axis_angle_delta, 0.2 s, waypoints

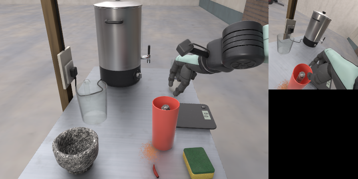R 239 412 222, 15 30 -94, 93 28 24, 14, tips 15 26 125, 15 67 126, 6 44 74, -10 40 66, -21 39 60. Camera -304 482 504, 88 8 -48, 9 -100 0

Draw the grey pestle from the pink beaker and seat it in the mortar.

position: 0.5 0.0 -0.9; rotation: -0.06 -0.52 0.85 2.0; gripper: 1.5; thumb: 0.0 0.0 0.0; index: 0.0 0.0 0.0; middle: 0.0 0.0 0.0; ring: 0.0 0.0 0.0; little: 0.0 0.0 0.0
